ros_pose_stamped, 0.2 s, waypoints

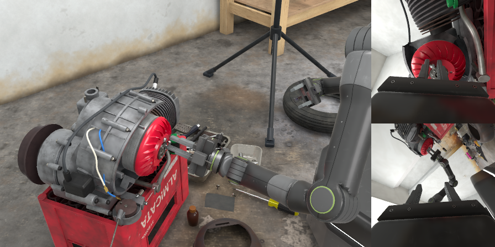R 456 -36 315, -21 95 23, -67 3 -74, 58. L 437 551 404, 86 48 19, -7 47 -88, 19. Camera -332 1043 1117, 67 -47 -58, -60 -80 -4
right_pose: {position: {x: 0.4564, y: -0.0365, z: 0.3152}, orientation: {x: -0.602, y: 0.150, z: 0.352, w: 0.701}}
right_gripper: {position: 0.0583}
left_pose: {position: {x: 0.4371, y: 0.5508, z: 0.4037}, orientation: {x: -0.461, y: 0.437, z: -0.229, w: 0.737}}
left_gripper: {position: 0.0193}

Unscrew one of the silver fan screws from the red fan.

right_pose: {position: {x: 0.4564, y: -0.0365, z: 0.3151}, orientation: {x: -0.602, y: 0.150, z: 0.352, w: 0.701}}
left_pose: {position: {x: 0.4368, y: 0.5501, z: 0.4038}, orientation: {x: -0.462, y: 0.436, z: -0.230, w: 0.738}}
